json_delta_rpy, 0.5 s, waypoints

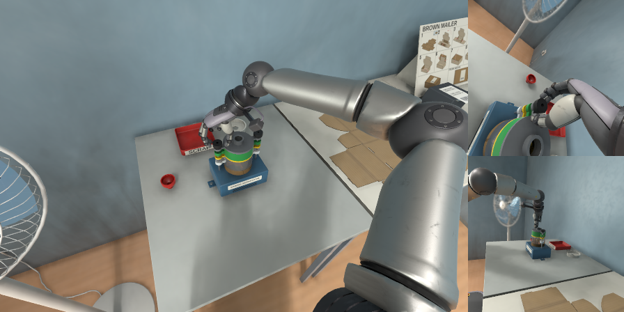R 526 -152 174, 0 -2 -100, 45 89 -2, 33, tips 13 17 104, 20 62 106, 5 62 105, -8 34 51. Base. Head -22 48. Camera 124 -32 581, 62 -26 -74, -38 -92 0

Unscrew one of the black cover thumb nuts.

{"arm": {"position": {"x": -0.1, "y": 1.6, "z": 0.6}, "rotation": {"roll": 0.9, "pitch": -0.4, "yaw": -49.4}, "grip": 0.42, "thumb": {"thumb_x": 0.2, "thumb_y": 0.4, "thumb_z": 0.0}, "index": {"index_x": -0.1, "index_y": 0.5, "index_z": 0.0}, "middle": {"middle_x": 0.0, "middle_y": 0.6, "middle_z": 0.0}, "ring": {"ring_x": 0.0, "ring_y": -0.5, "ring_z": 3.4}}, "base": {"forward": 0.0, "left": -0.1, "turn_left": 0.0}, "head": {"pan": 0.1, "tilt": 0.0}}
